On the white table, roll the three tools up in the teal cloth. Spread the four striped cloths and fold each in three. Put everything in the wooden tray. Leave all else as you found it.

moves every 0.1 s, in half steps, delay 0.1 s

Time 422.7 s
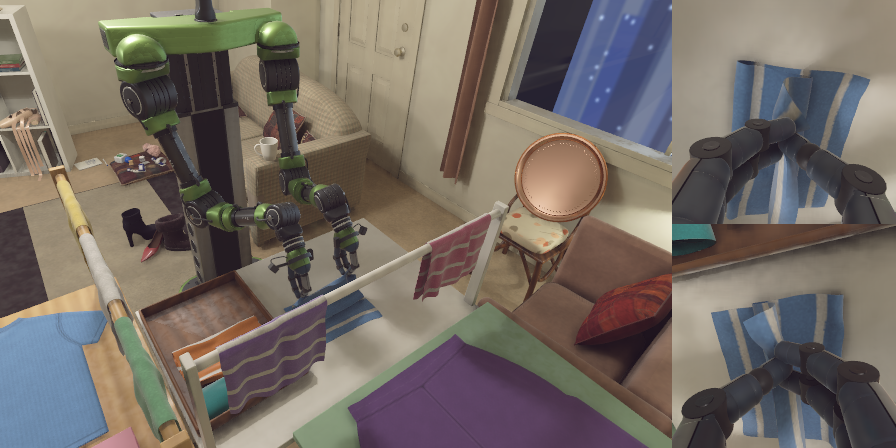C536 R488723467511598486447517583000t500498644i512502645m488501646e404701533 L521723492510599486561483423000t500504645i512500645m488492647e471703588

R473472534492500493500 L473472534492500493500
R465466546488500492500 L465466546488500492500
R459468551488500492500 L460466552487500490500
R457474555487500490500 L456474558487500490500
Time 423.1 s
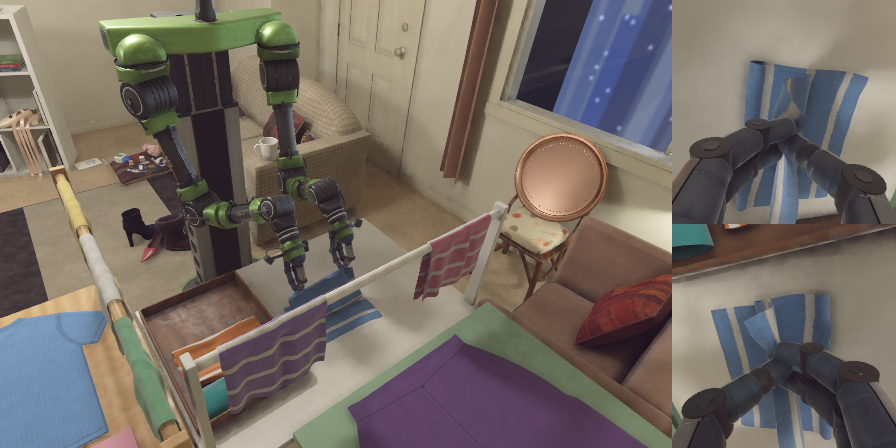C536 R483718472515597481448524582000t500498644i512502645m488501646e398704538 L516718498514597481560476424000t500504645i512500645m488492647e468706595

R456484558487500490500 L456484558487500490500
R455494559487500490500 L455494559487500490500
R453504560485500491500 L453506560487500490500
R450514563485500491500 L451514564487500490500
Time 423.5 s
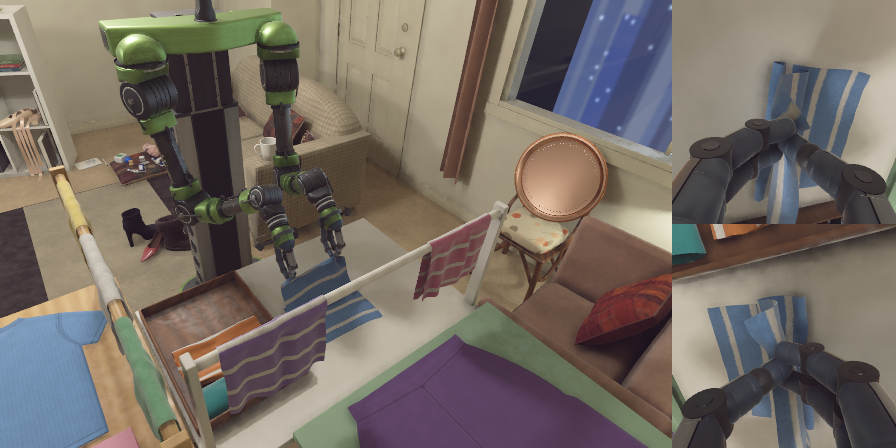C536 R476716481520594474450533580000t500498644i512502645m488501646e387709546 L509716507520594474558467426000t500504645i512500645m488492647e461710607

R451522564485498491500 L451522564487502490500
R450530565487498490500 L453528566487502490500
R451534564487498490500 L453534566487502490500
R453536563487498490500 L453536563488502489500
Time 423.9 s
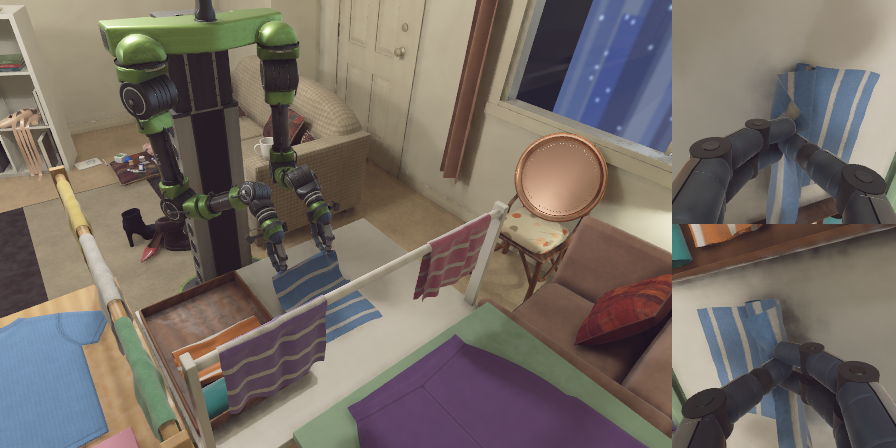C536 R469720491525591467451541577000t500498643i512502645m488501646e372711554 L502720517525591467556458428000t500504645i512500645m488492647e455711624

R453536560485498491500 L453538560486500488500
R455536559485498491500 L455538559486500488500
R456542558484498490500 L456540558486500488500
R458544556484498490500t500511495i500492496m500492495 L456542558486502488500
